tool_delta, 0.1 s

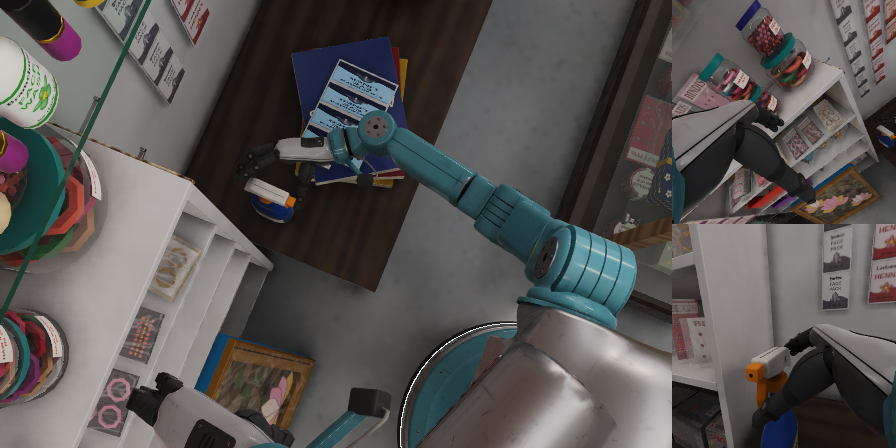R -116 1336 244, -56 56 -61, -83 -39 40, 96, tips 15 -12 123, 21 106 124, 4 107 125. L -99 673 -76, 0 100 0, 92 0 -38, 96, tips 15 12 123, 21 -106 124, 4 -106 125. Camera 1525, 0 99 13, 100 0 0

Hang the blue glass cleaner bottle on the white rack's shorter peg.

R490501486501500501500t500501500i500500500m500500500 L500500500
